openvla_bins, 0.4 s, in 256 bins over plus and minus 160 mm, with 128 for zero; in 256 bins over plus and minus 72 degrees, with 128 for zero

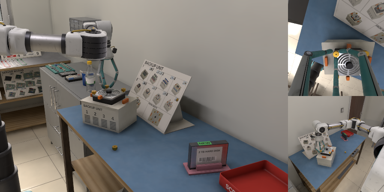R -195 -55 1492, 0 94 35, 50 30 -81, 26, tips 0 -20 200, 17 10 200, -17 10 200. Base. Camera 1463, 1 -94 -35

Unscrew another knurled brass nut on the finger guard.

128 127 128 128 125 127 3 128 138 124 117 122 124 139 122 124 128 128 128
